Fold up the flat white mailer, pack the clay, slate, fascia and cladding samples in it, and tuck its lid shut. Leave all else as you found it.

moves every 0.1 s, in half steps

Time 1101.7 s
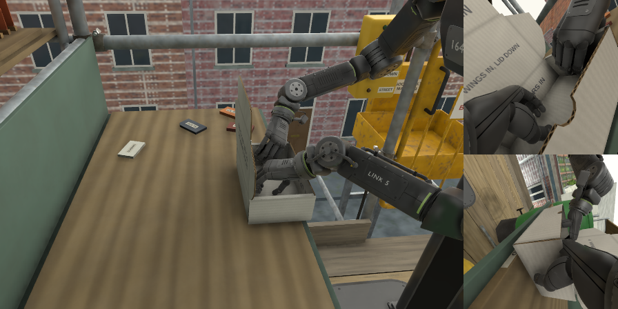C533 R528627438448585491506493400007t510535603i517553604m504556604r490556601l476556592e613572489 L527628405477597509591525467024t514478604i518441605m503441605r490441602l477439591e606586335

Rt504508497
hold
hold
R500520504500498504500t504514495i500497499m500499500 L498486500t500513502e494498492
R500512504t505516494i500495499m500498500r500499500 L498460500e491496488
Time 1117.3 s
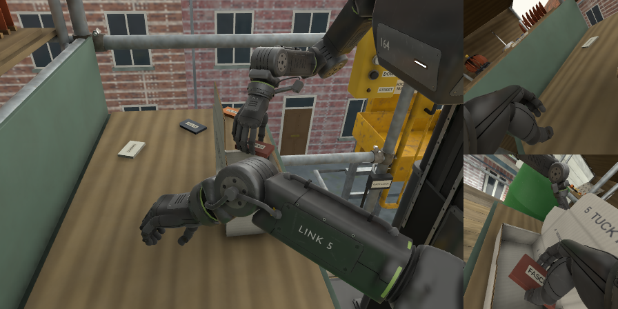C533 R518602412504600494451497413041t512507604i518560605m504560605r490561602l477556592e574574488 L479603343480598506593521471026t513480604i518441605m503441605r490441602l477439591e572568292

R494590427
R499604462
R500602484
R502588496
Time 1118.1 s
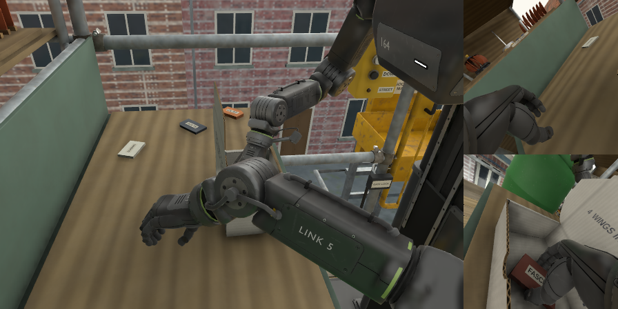C533 R517627400502600494446496416041t513507604i518560605m504560606r489560602l477556592e578581477 L479603343480598506593521471026t513480604i518441605m503441605r490441602l477439591e572568292

hold
hold
hold
Rt500511499i500495499m500497499r500499500 L500478497
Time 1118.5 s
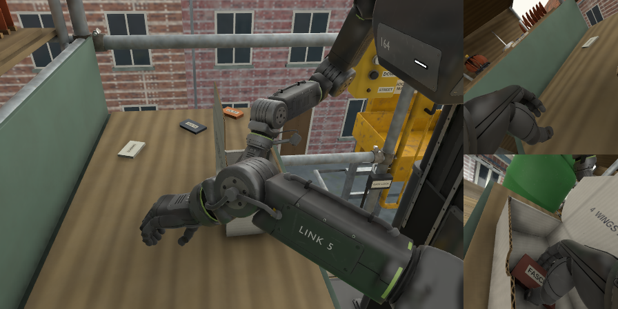C533 R517629400502600494446496416041t513507604i518560605m504560606r489560602l477556592e578581477 L479603343480598506593521471026t513480604i518441605m503441605r490441602l477439591e572568292

R501494502t500504500i500498500m500499500 L499458493
R501466502t500499500i500501500m500501500r500501500l500501500 L498442488500498500500
R501432502t500499500i500501500m500501500r500501500l500502500 L498442488
R500402500t500499500i500502500m500502500r500502500l500503500 L499458493500498500500
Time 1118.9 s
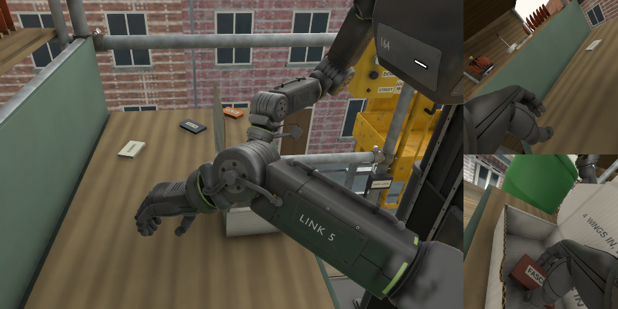C533 R517622400502600494446496416044t513505604i518562605m504561606r489561602l477557592e577581478 L478594341480598506594521472026t513480604i518441605m503441605r490441602l477439591e571566290

R501388504t500498500i500503500m500503500r500503500l500503500
R503390529501496504500t500495500i500507500m500507500r500508500l500507500
R508402559503488510500t500497500i500509500m500510500r500510500l500511500e491462560
R511426598504478517500t500501500l500514500e510434599
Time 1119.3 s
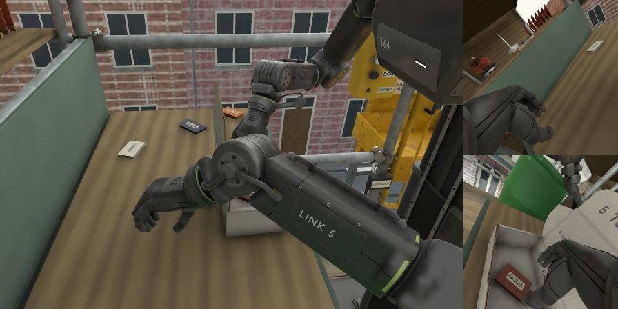C533 R517607404500600495448495415054t513501604i518568606m504568606r489568602l477564592e574577483 L478593341480598506594521472026t513480604i518441605m503441605r490441602l477439591e570565289

R513448627505472522500t500504500i500504500e526400627
R514464650508468525500t500504500e537364644
R514470653508466525500t500503500e537334641
R511474632506470523500l500501500
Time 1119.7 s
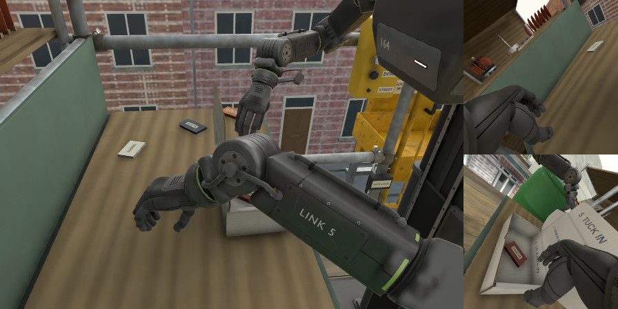C533 R518599429486599497466492406054t513506604i518572606m504572606r489572602l477574592e580558505 L478593341480598506594521472026t513480604i518441605m503441605r490441602l477439591e570565289

R508478606505476519500 L502498499
R507480589506480516500l499501500
R506482581506482516500e506372542
R506480591505478519500e558442516
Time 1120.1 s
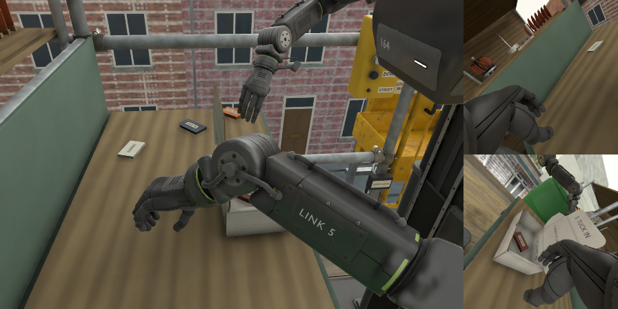C533 R519595445476597497478492403054t513506604i518572606m504572606r489572602l476575592e581531518 L478593341480598506594521472026t513480604i518441605m503441605r490441602l477439591e570565289

R508478609507476520500e615526487
R506478610501490517500e631572466
R499482589495514509500e607570462
R491490555488538502500
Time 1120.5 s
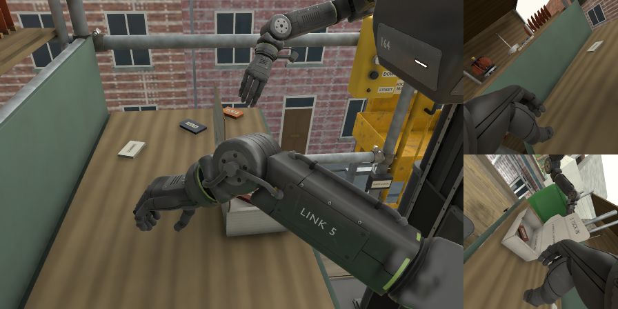C533 R518592461468595496481489402054t513506604i518572606m504572606r489572602l476576592e599538515 L479592341480598506594521472026t513480604i518441605m503441605r490441602l477439591e570565289

R480496522485556494500
R474500503481564490500
R474500493480568488500
R475500492480568488500
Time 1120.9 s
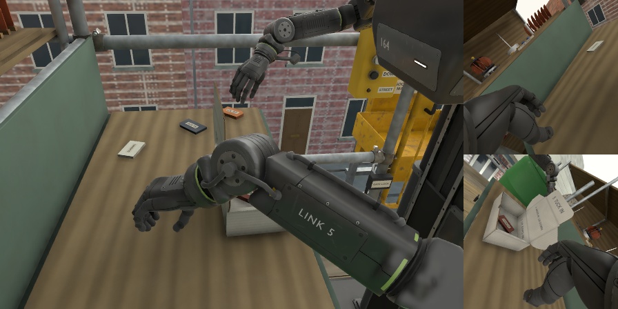C533 R514592462472596497448482417054t513506604i518572606m504572606r489572602l476576592e604543511 L478593341480598506594521472026t513480604i518441605m503441605r490441602l477439591e570565289

R475498489480568488500
R463500487480568488500
R443500482478570490500
R424502478479566491500
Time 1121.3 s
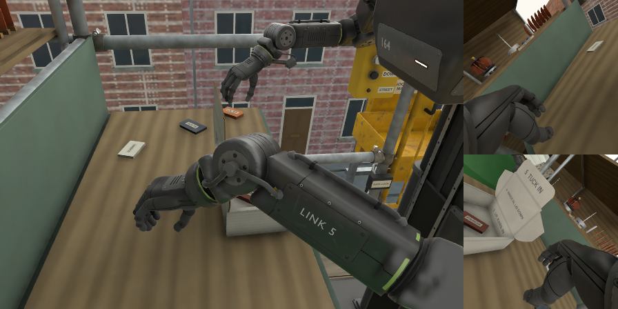C533 R507593460478597495419479445054t513506604i518572606m504572606r489572602l476576592e604554505 L478593341480598506594521472026t513480604i518441605m503441605r490441602l477439591e570565289

R413502474482562491500
R427500475486546493500
R456498485492528496500
hold
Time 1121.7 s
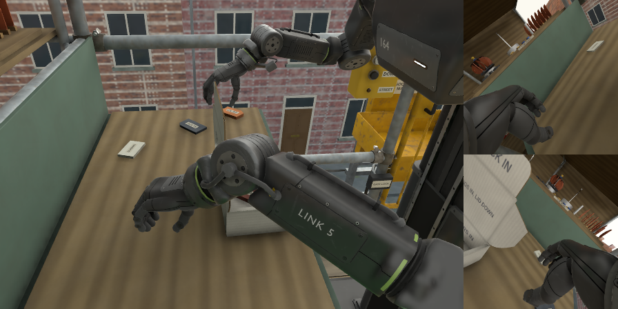C533 R496593456480598494407479469054t513506604i518572606m504572606r489572602l476576592e594568496 L478593341480598506594521472026t513480604i518441605m503441605r490441602l477439591e570565289

R499498498
hold
hold
hold
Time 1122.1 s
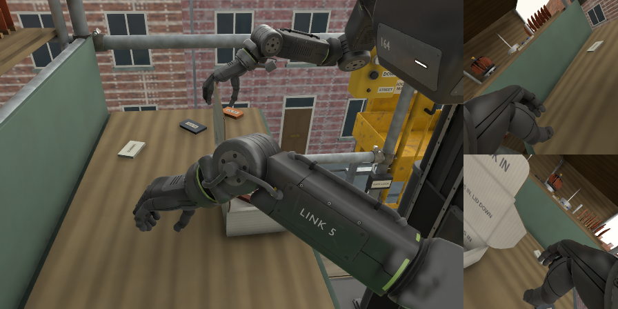C533 R496593456480598493407479469054t513506604i518572606m504572606r489572602l476576592e594569495 L478593341480598506594521472026t513480604i518441605m503441605r490441602l477439591e570565289

R502510499e499516496 L502510499e498510501
R502526499e499532496 L502526499e500526500
R503544500e500548494 L503546500e500544500
R503558500e502556496 L503560500e501554502
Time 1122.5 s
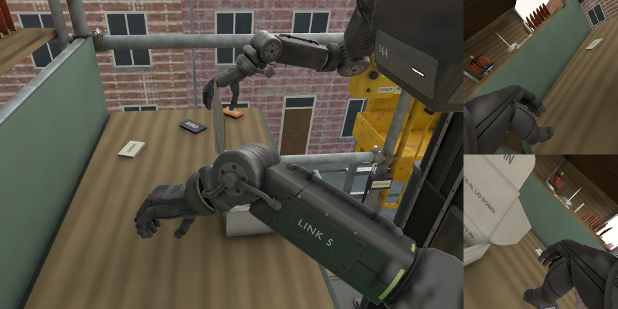C533 R496598456480598494407479469054t513506604i518572606m504572606r489572602l476576592e594573495 L478598341480598506594521472026t513480604i518441605m503441605r490441602l477439591e570568289

R503564500e500558497 L503564500e501558502
R502562499e500558497 L502562499e501558502
R502558499e499556498 L502556499e500556503
R502552499e497554500 L502552499e498554501
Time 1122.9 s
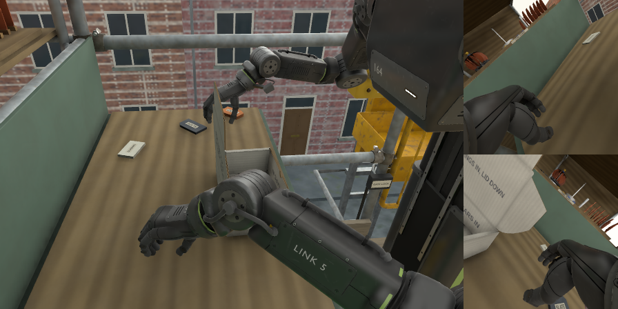C533 R496608456480598493407479469054t513506604i518572606m504572606r489572602l476576592e594582494 L478608341480598506594521472026t513480604i518441605m503441605r490441602l477439591e570578289

R503542500e497552503 L503544500e497552500
R503526500e495540504 L503528500e496538498
hold
hold
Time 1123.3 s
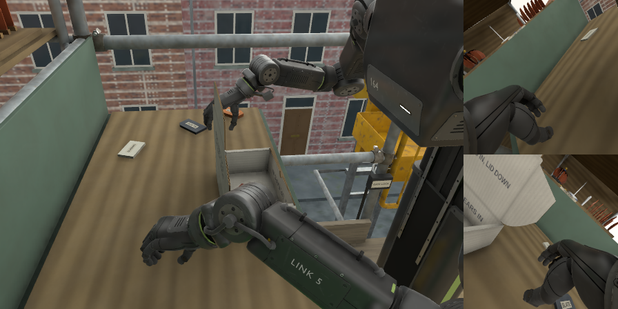C533 R496613456480598493407479469054t513506604i518572606m504572606r489572602l476576592e594589495 L478613341480598506594521472026t513480604i518441605m503441605r490441602l477439591e570585289

hold
hold
R472484508500506497500t500496500i500505500m500504500r500505500l500503499
R439466517499514496500t500490500i500510500m500510500r500511500l500507497
R401446531499522493500i500510500l500507497
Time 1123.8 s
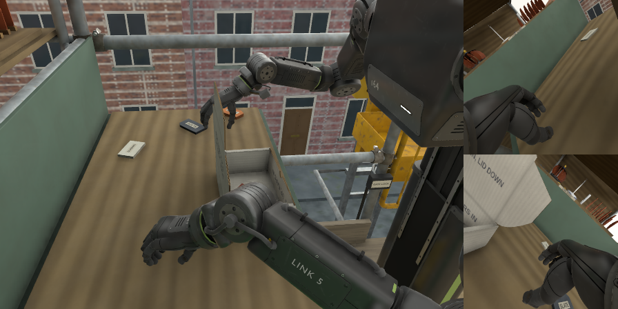C533 R492611457481598494406480472062t513502605i518577606m504577606r489577603l476578591e589590495 L479613341480598506594521472026t513480604i518441605m503441605r490441602l477439591e570585289

R376440536498526491500
R360452526497530490500m500502499e346488481
R352476507497534490500e342482468
R348504487497536490500e346486441
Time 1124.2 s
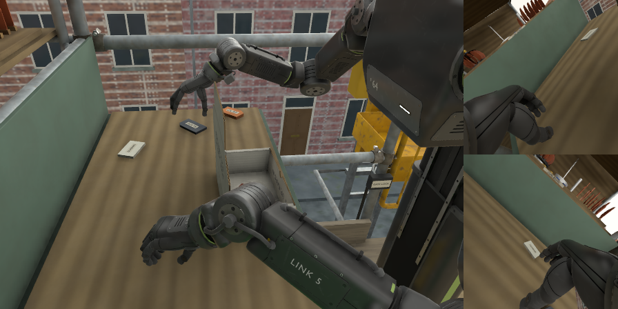C533 R473604462486599495402485485074t513496604i518583606m504582605r489583602l476582589e565588492 L478613341480598506594521472026t513480604i518441605m503441605r490441602l477439591e570585289

R348526471497536490500
R349538463499536490500
R350544459499534490500
R364542460501532492500
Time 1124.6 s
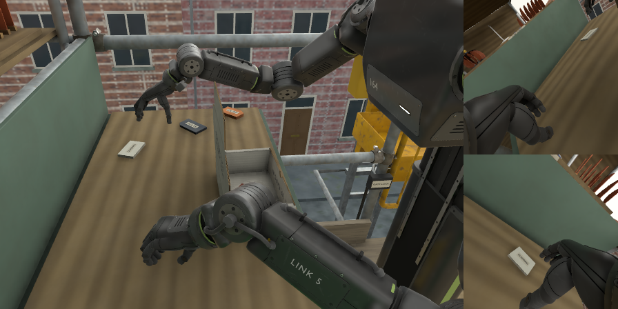C533 R445609457493600495401493509074t513496604i518583606m504583605r489583602l476582589e542586477 L478613341480598506594521472026t513480604i518441605m503441605r490441602l477439591e570585289

R387536465499526493500
R427522475500516497500
hold
hold
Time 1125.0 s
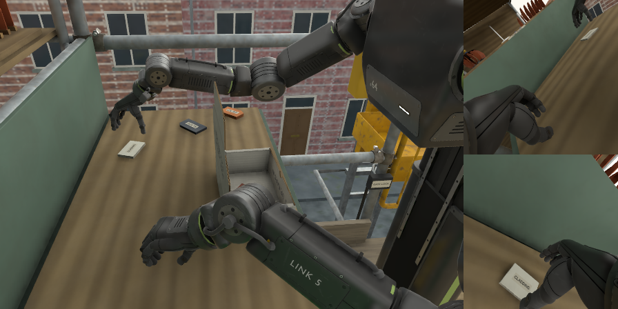C533 R430614453496600495402497520074t513496604i518583606m504583605r489583602l476582589e528579464 L478613341480598506594521472026t513480604i518441605m503441605r490441602l477439591e570585289

R502502499
hold
hold
hold
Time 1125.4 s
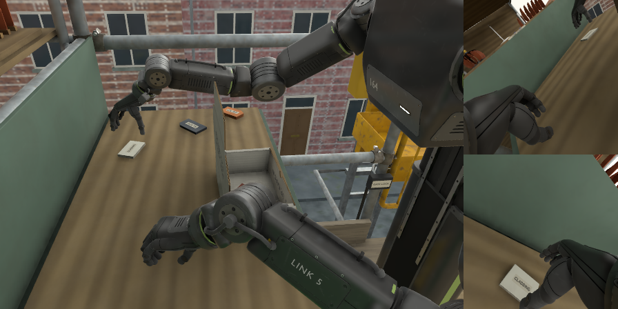C533 R430614452495600496402496520074t513496604i518583606m504583605r489583602l476582589e528579464 L478613341480598506594521472026t513480604i518441605m503441605r490441602l477439591e570585289

R503528500500502500500
R501554502
R501570502
R501566502500502500500
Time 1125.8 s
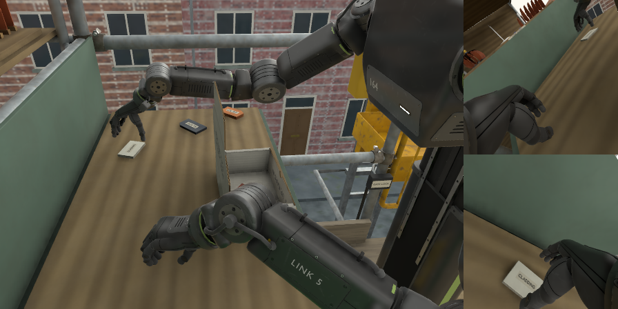C533 R429621453496600496402497521074t513496604i518583606m504583605r489583602l476582589e529581462 L478613341480598506594521472026t513480604i518441605m503441605r490441602l477439591e570585289

R503558500
R503548500
R503532500
hold
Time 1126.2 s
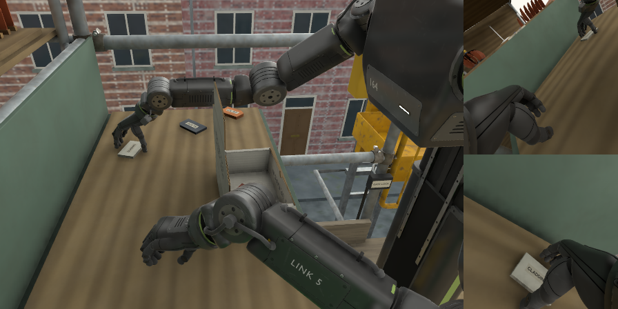C533 R429630453496600496402497522074t513496604i518583606m504583605r489583602l476582589e529581460 L478613341480598506594521472026t513480604i518441605m503441605r490441602l477439591e570585289

R503504500
hold
hold
Rt500506500i500496500m500494500r500495500l500496502
hold
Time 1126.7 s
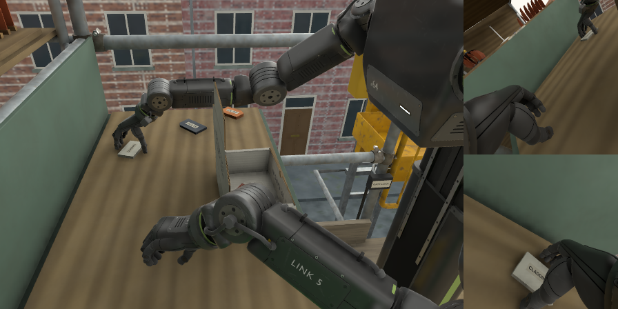C533 R429630452496600496402497521073t513496604i518582606m504581605r489582602l476582589e529581460 L478613341480598506594521472026t513480604i518441605m503441605r490441602l477439591e570585289

Ri500496499m500495500l500496502
Rt500508501i500497500m500495501r500495500l500495502
Ri500496500m500495501
Ri500494500m500495500r500495500l500495501
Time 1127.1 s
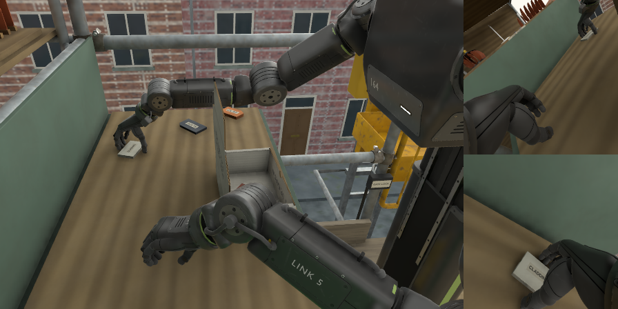C533 R430630452496600496402497522065t512498604i518577605m504576606r489575602l477575592e529581460 L478613341480598506594521472026t513480604i518441605m503441605r490441602l477439591e570585289

Rr500495500l500495500
Rt500506500i500495500m500495500r500495500
Ri500495500m500495500r500495500l500496500
Rt500506500i500495500m500495500r500495500l500495500
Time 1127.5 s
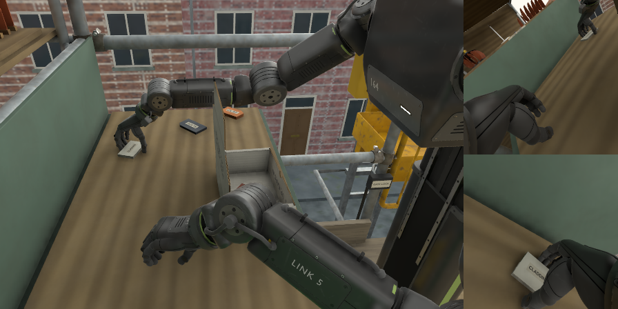C533 R430630452496600496402497521058t512500604i518570605m504571605r489570602l477570592e529581460 L478613341480598506594521472026t513480604i518441605m503441605r490441602l477439591e570585289

Rt500507501i500495500m500495500r500495500l500495500
Rt500507501i500495500m500495500r500495500l500496500
Ri500495500m500495500r500495500l500495500
Ri500495500m500495500r500495500l500495500
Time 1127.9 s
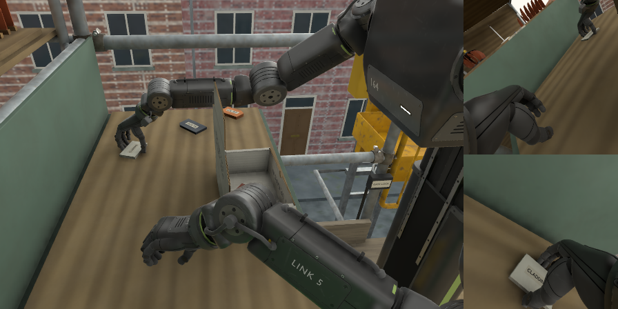C533 R430630452496600496402497521051t512501604i518564605m504566605r489564602l477564592e529581460 L478613341480598506594521472026t513480604i518441605m503441605r490441602l477439591e570585289

Ri500495500m500495500r500495500l500496500
Rt500503500i500495500m500495500r500494500l500495500
Rt500501500i500501500m500494500r500499500l500495500
Ri500501500l500495500
